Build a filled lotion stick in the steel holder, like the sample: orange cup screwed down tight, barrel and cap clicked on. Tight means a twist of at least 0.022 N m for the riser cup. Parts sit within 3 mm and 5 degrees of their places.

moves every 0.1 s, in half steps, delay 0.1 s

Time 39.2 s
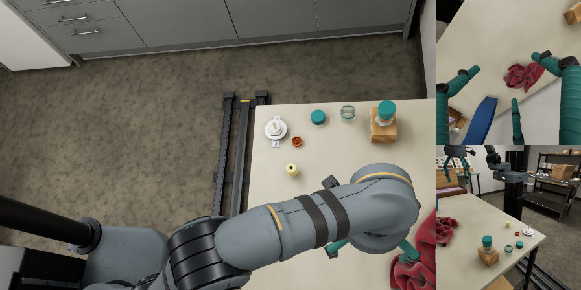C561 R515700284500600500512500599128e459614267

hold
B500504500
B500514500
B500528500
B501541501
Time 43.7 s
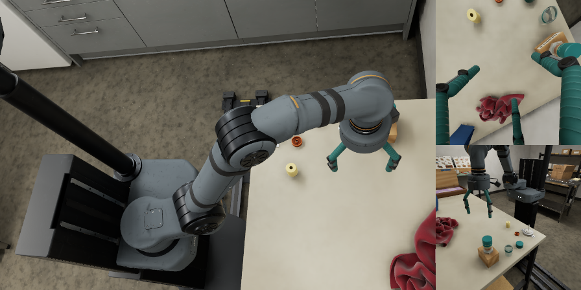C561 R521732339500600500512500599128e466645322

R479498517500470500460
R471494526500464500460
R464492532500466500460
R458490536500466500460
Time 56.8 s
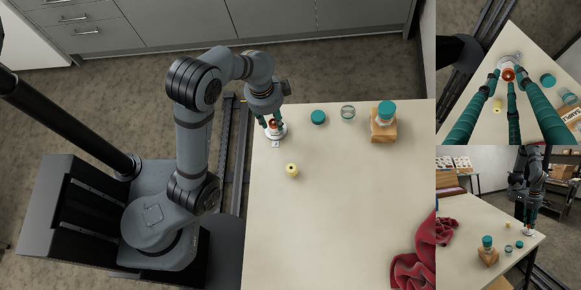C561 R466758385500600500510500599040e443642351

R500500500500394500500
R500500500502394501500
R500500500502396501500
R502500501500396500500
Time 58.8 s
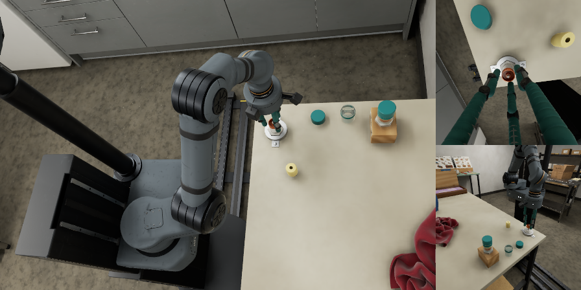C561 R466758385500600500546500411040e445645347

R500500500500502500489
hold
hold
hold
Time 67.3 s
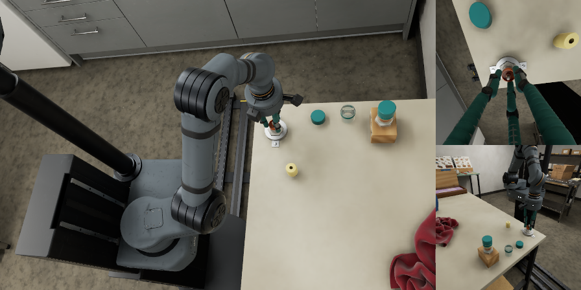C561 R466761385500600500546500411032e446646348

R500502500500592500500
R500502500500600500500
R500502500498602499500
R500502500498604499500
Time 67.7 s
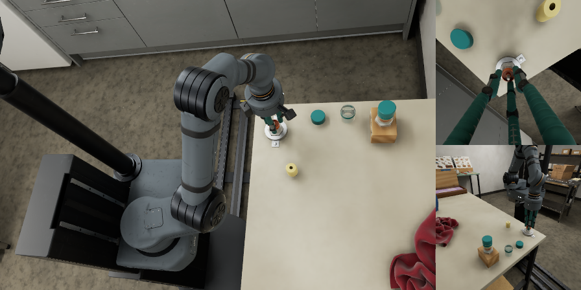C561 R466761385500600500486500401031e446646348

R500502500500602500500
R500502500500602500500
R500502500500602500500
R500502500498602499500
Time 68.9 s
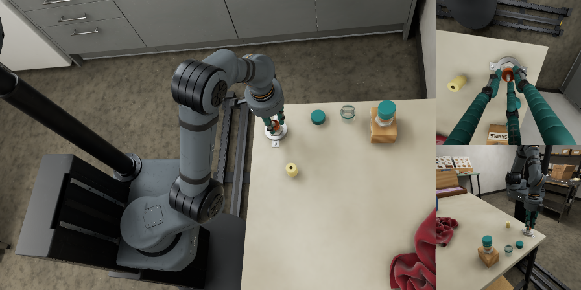C561 R466762385500600500447500585031e445644352

R500502500500602500500
R500502500498602499500
R500502500498602499500
R500502500500602500500
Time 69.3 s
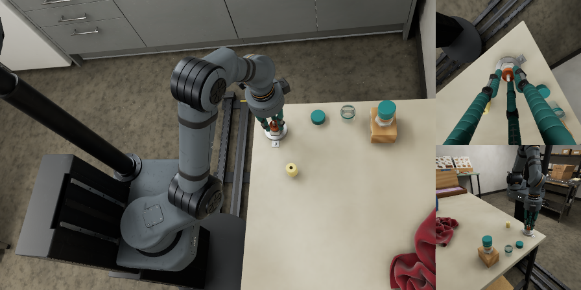C561 R466762385500600500523500597031e445644353

R500502500500602500500
R500502500500602500500
R500502500498602499500
R500502500498602499500
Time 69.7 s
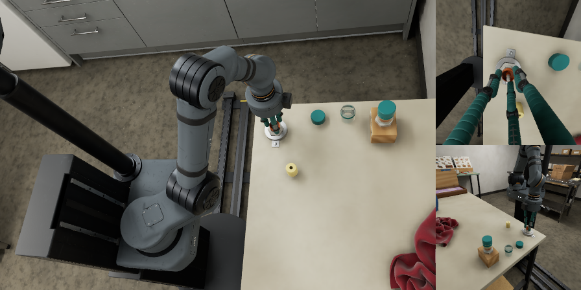C561 R466763385500600500585500553031e444643355

R500502500500602500500
R500502500500602500500
R500502500500602500500
R500502500498602499500
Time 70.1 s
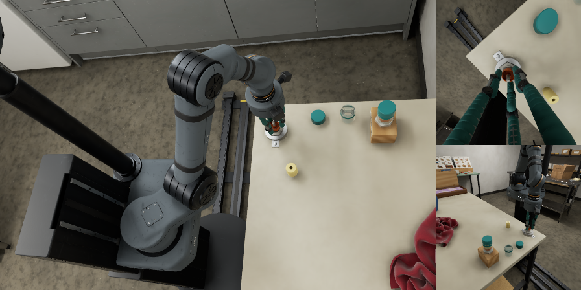C561 R466763385500600500598500478031e443643356

R500502500498578499500
R500502500500536500500
R500500500500508500500
hold
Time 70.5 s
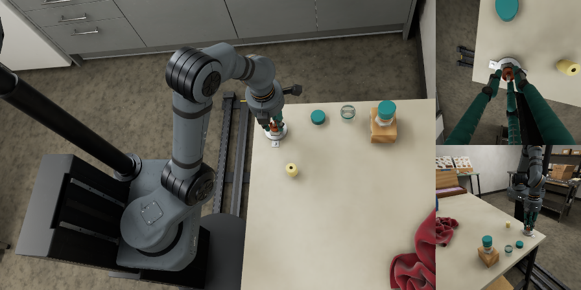C561 R466763385500600500578500437031e443643357

hold
R500500500500500500510
R500500500500500500508
hold
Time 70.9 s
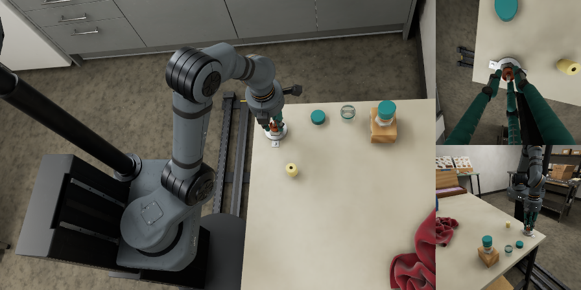C561 R466763385500600500578500437036e443643357

hold
R500500500500476500500
R500500500500436500500
R500500500500408500500
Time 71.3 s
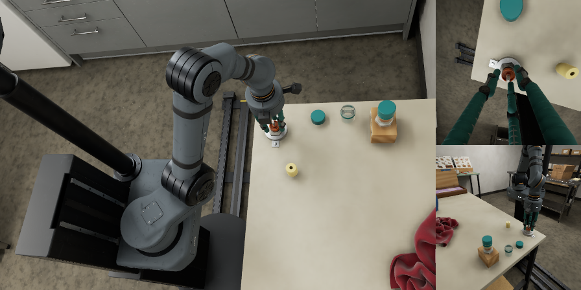C561 R466763385500600500586500449039e443643357

R502500501502398501500
R502500501502398501500
R500500500500398500500
R498500499500398500500
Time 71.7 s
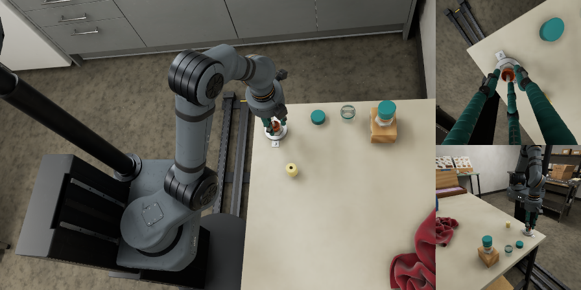C561 R466763385500600500595500532039e444643356

R498500499502398501500
R500500500501398503500
R502500501500398500500
R500500500500398500500
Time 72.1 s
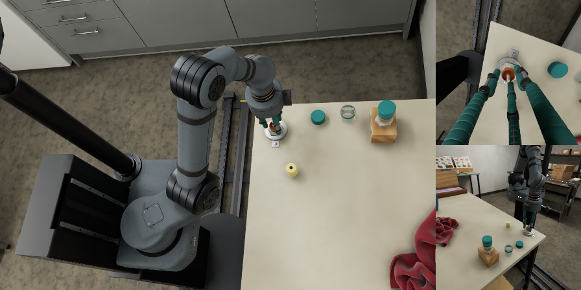C561 R466763385500600500544500590039e445644354

R500500500502398501500
R500500500502398501500
R500500500500398500500
R500500500500396500500
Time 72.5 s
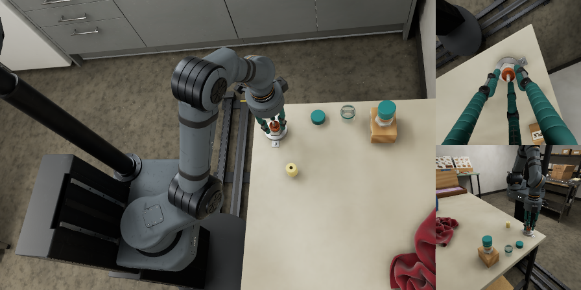C561 R466763385500600500468500595039e445644353

R500500500499398502500
R500500500499398502500
R502500501502398501500
R500500500502398501500
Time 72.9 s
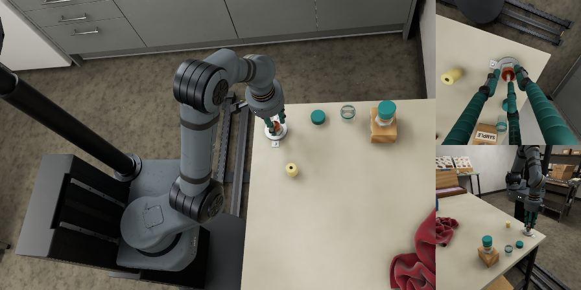C561 R466763385500600500410500544039e446645352

R501500498500398500500
R500500500500398500500
R500500500500398500500
R500500500500398500500
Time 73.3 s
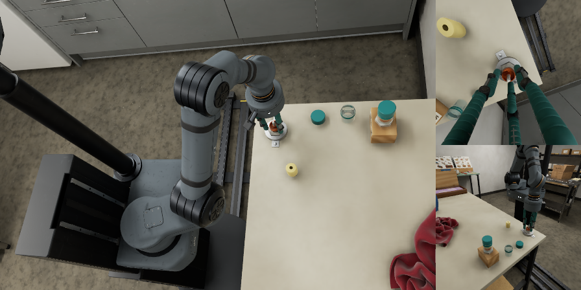C561 R466763385500600500403500477039e446646351

R500500500500398500500
R500500500500398500500
R500500500500398500500
R500500500499398502500
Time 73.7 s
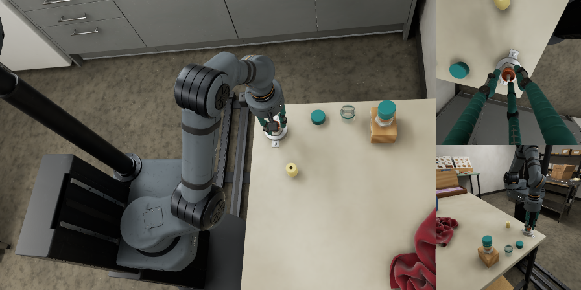C561 R466763385500600500456500410039e446646350

R500502500499398502500
R500502500502398501500
R500500500502398501500
R500498500500422500500
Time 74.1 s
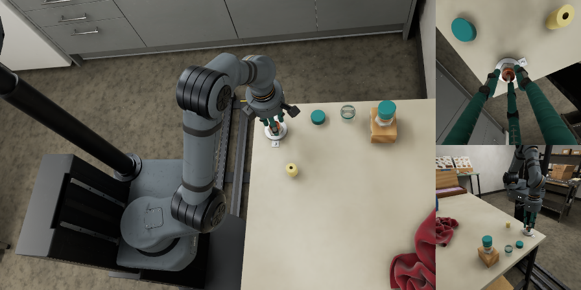C561 R466763385500600500522500403039e446647349

R500500500500462500500
R500500500
hold
R500500500500502500489
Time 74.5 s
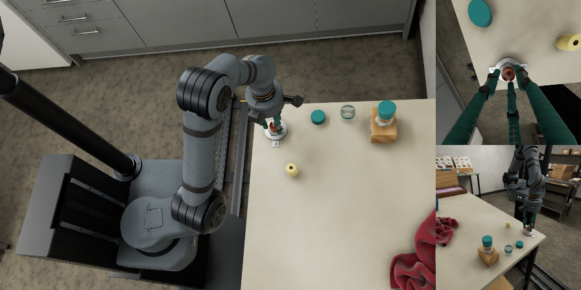C561 R466763385500600500547500412039e446647349

hold
hold
hold
hold
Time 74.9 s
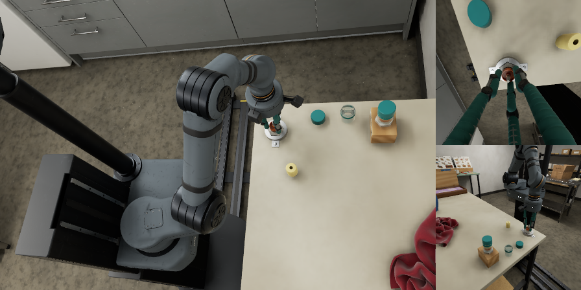C561 R466763385500600500547500412032e446647349

hold
R500500500500524500496
R500500500500566500500
R500500500500594500500
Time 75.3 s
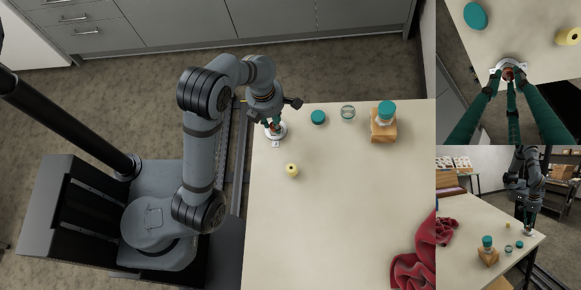C561 R466763385500600500525500403032e446647349

R500502500498600499500
R500502500498602499500
R500502500500604500500
R500502500500602500500
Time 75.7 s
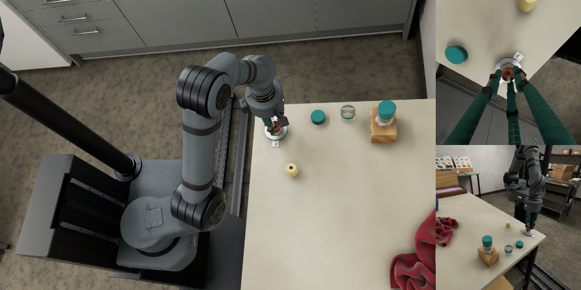C561 R466764385500600500449500414032e446647350

R500502500500602500500
R500502500498602499500
R500500500498604499500
R500502500500604500500
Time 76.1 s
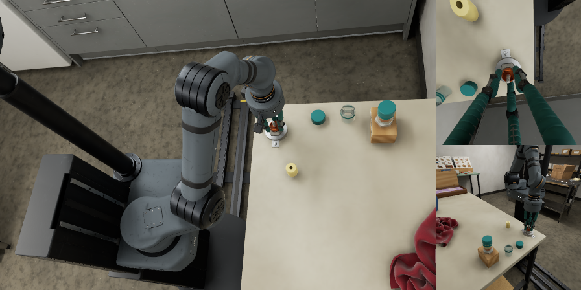C561 R466764385500600500403500475032e446646351

R500502500500602500500
R500502500500602500500
R500502500500604500500
R500502500500604500500
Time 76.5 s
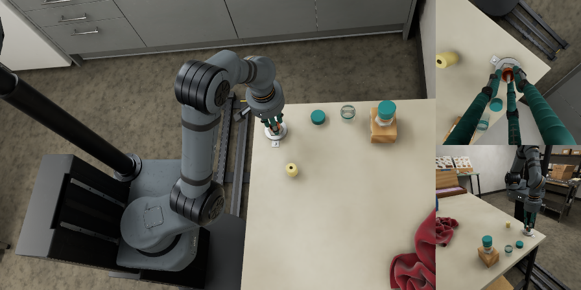C561 R466764385500600500409500542032e446646352

R500502500500602500500
R500502500500602500500
R500502500500604500500
R500502500498604499500
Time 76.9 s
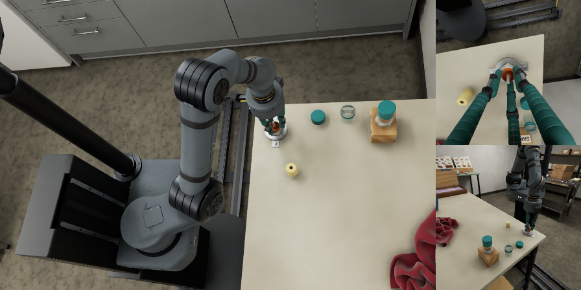C561 R466764385500600500476500597032e446645353

R500502500498602499500
R500502500500602500500
R500502500500602500500
R500502500500602500500
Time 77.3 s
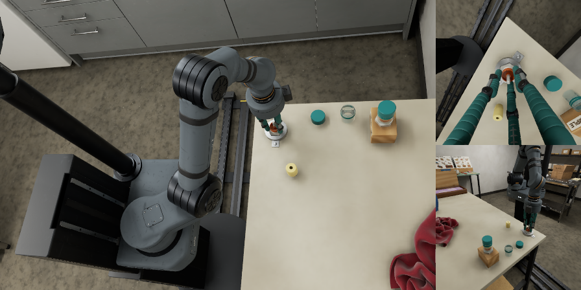C561 R466765385500600500552500585032e446645355

R500502500500602500500
R500502500500604500500
R500502500498604499500
R500500500498580499500
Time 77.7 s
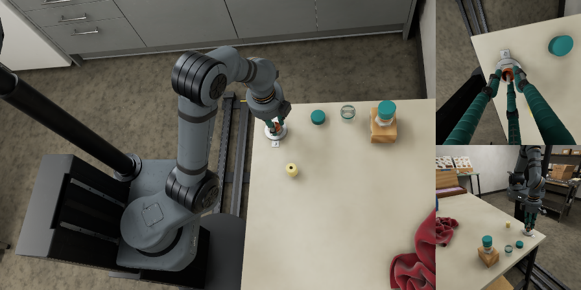C561 R466765385500600500597500523032e445644357

R500500500500538500500
hold
hold
R500500500500510500500
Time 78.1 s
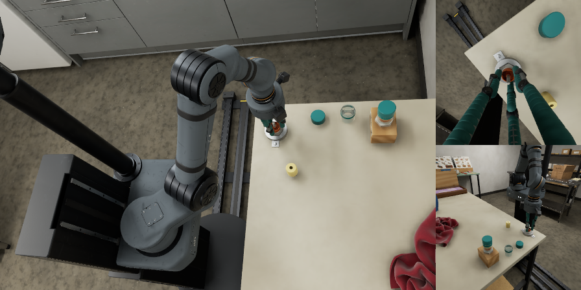C561 R466765385500600500600500507031e445644357

R500500500500520500500
R500500500500524500500
R500500500500524500500
R500500500498524499500
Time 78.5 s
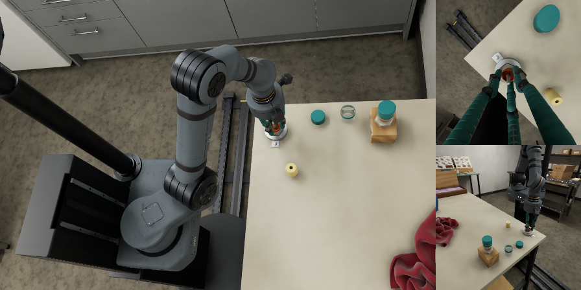C561 R466765385500600500600500492031e445644357

R500500500498524499500
R500500500500526500500
R500500500500526500500
R500500500500524500500
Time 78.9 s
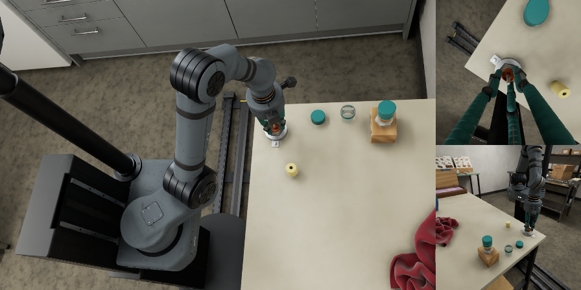C561 R466765385500600500596500472032e444644358

R500500500500496500500
R500500500500488500505
hold
hold
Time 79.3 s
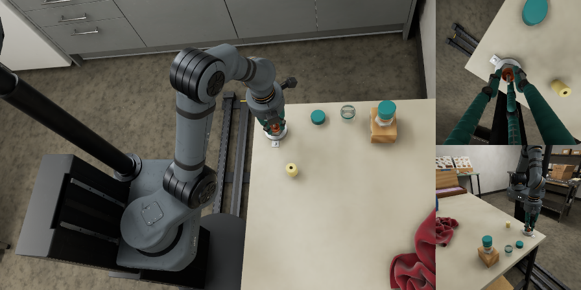C561 R466765385500600500596500473032e444644358

hold
R500500500500500500513
hold
hold
hold
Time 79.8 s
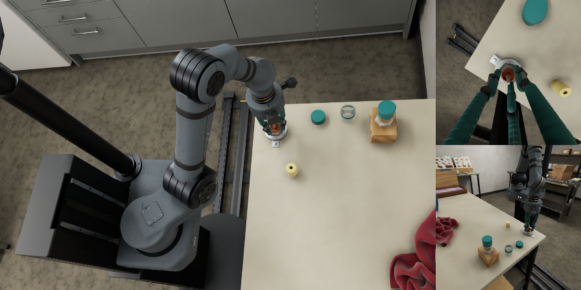C561 R466765385500600500596500473043e444644358

hold
hold
R500476500500500500504
R500452500
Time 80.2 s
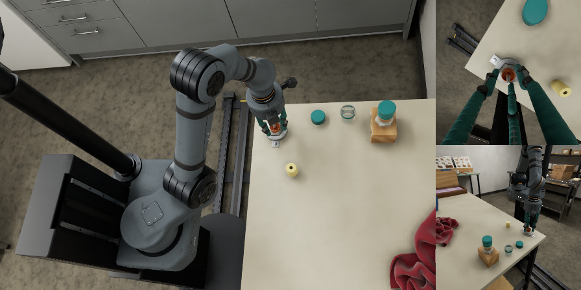C561 R466763385500600500596500473045e443643357

R499442497
R501448492
R509462471
R517478444
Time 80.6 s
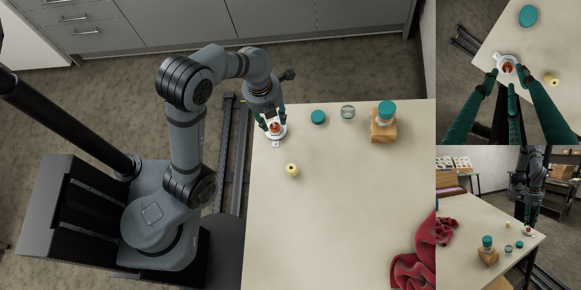C561 R467753384501600500596500473049e440639351

R520492421
R523500410
R524508408
R522514411
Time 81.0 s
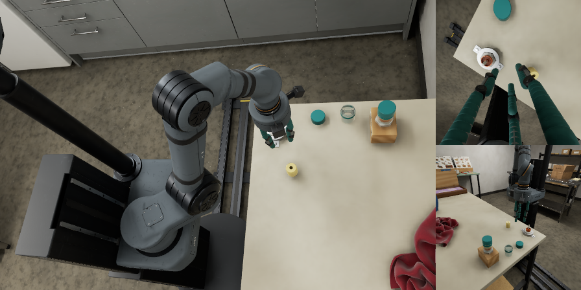C561 R471751366500600500596500473049e440636339

R520518421
R517522433
R511524457
R505524478
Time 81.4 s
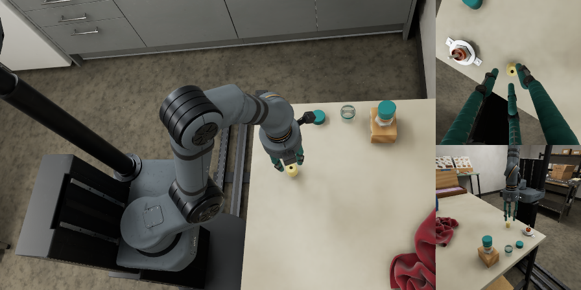C561 R475756350500600500596500473049e444635330

R501516494
R499506497500500500500
R500498500
R500498500
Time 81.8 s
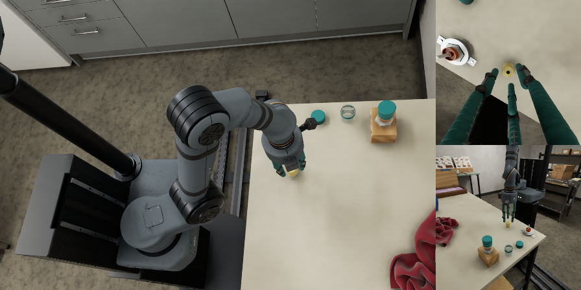C561 R476759348500600500596500473049e447636330

R501502503
R501512503
R502522501
R500526500
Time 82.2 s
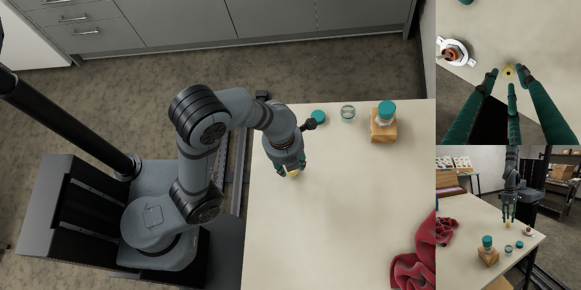C561 R476761349500600500596500473049e449638331

R500524500
R500520500
R500514500
hold
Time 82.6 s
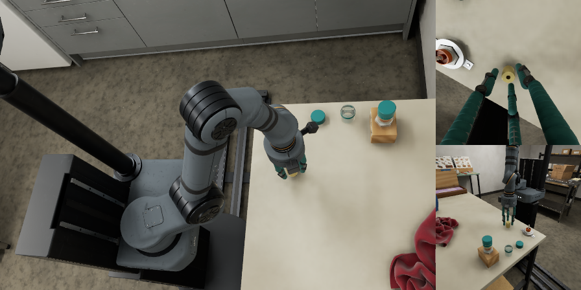C561 R476766349500600500596500473049e453640334

hold
R500500500500500500479
hold
hold
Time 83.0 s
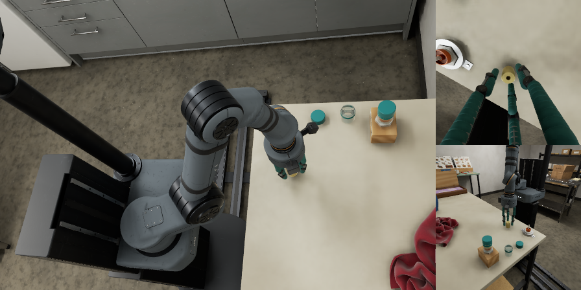C561 R476766349500600500596500473045e453640334

hold
hold
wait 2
R500500500500500500496
hold
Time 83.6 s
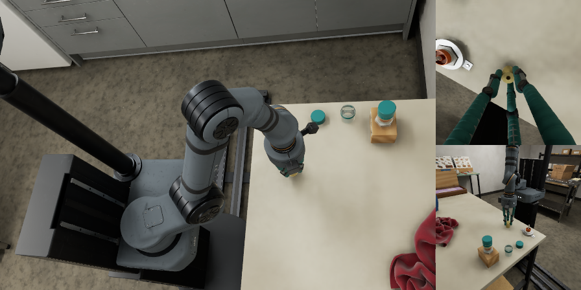C561 R476766349500600500596500473030e453640334

hold
hold
hold
R497478507
R494456519
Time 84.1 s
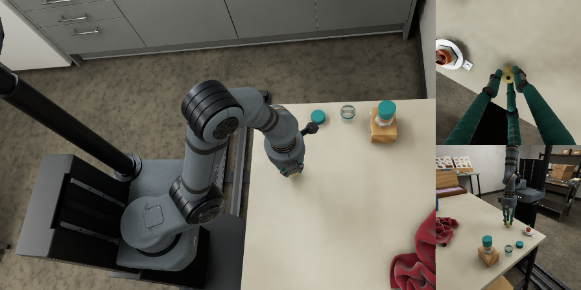C561 R476764349500600500596500473030e451639333

R487446543
R484446565
R481450577
R478456582
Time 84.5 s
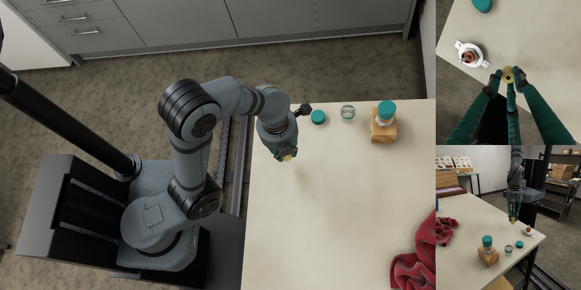C561 R473752362500600500596500473030e441635336

R479464585
R477470584
R480478574
R485488563
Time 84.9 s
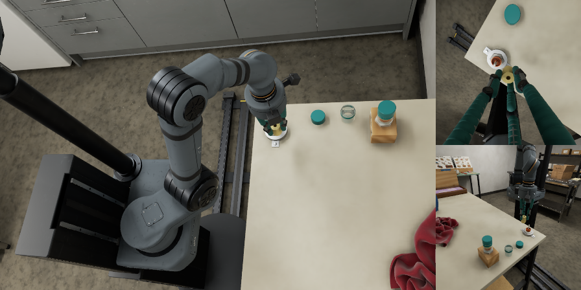C561 R468746377500600500596500473030e437636342

R490502542
R495512522
R498510510
hold
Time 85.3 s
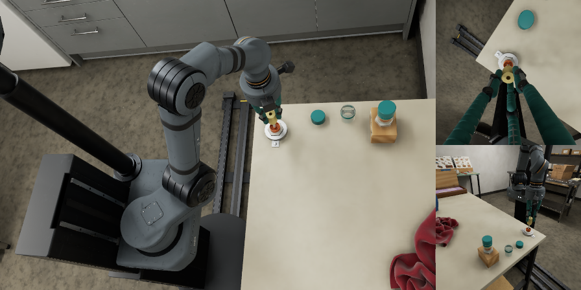C561 R466747386500600500596500473030e437637349

hold
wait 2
R501502498
R501506498
R501508498
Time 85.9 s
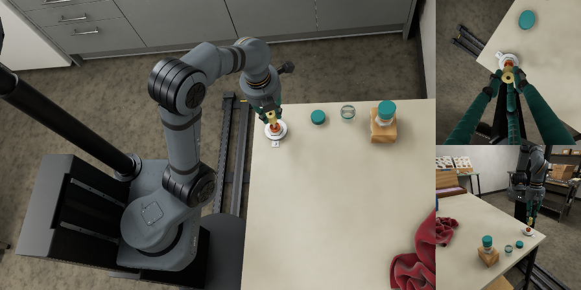C561 R466747385500600500596500473030e437637349

R501508498
R500508500
R500510500
R500510500
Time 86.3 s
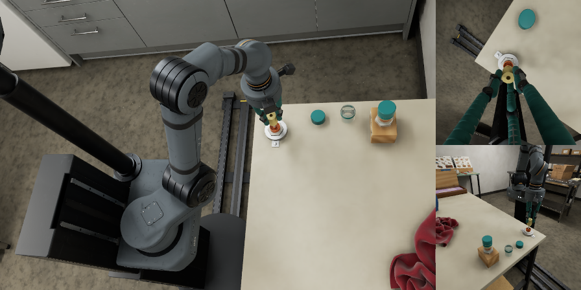C561 R466749385500600500596500473030e438638349

R500512500
R500512500
R500510500
R500510500
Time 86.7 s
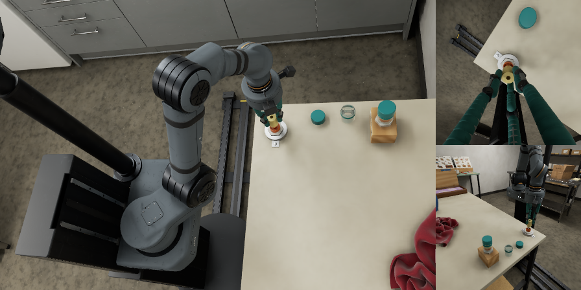C561 R466751385500600500596500473030e439638351

R500510500
R500510500
R498512499
R500512500
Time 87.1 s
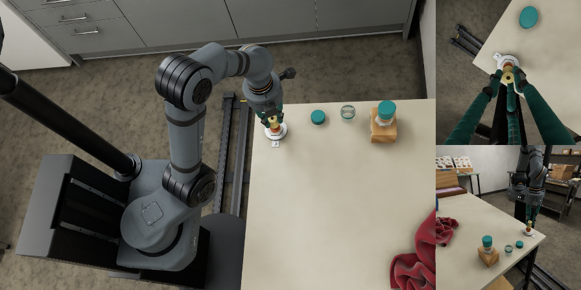C561 R466754385500600500596500473030e439639352

R499510502
R500510500
R500510500
R500510500
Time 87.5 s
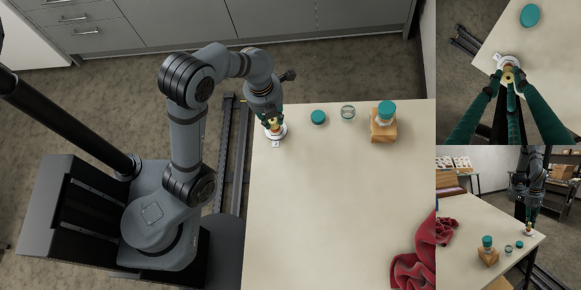C561 R466756385500600500596500473030e441640353

R500510500
R500508500
R500504500
R500502500
